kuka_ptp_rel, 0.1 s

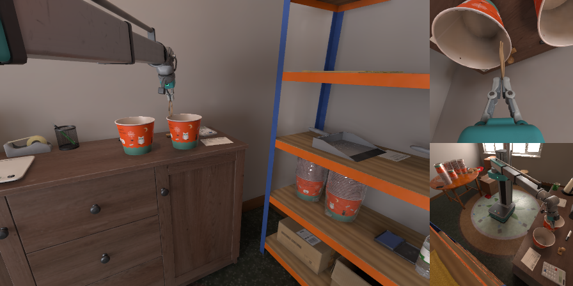R joints -60 261 278 0 -61 0, 610 964 229, 25 42 -87, -86 51 0, 1. Torso joints 699. Camera 309 7 347, 46 83 -32, 88 -48 1

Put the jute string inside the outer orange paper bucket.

PTP_REL {A1 0.70, A2 8.3, A3 8.2, A4 0.00, A5 -4.10, A6 -0.12}
GRIP(0.2)
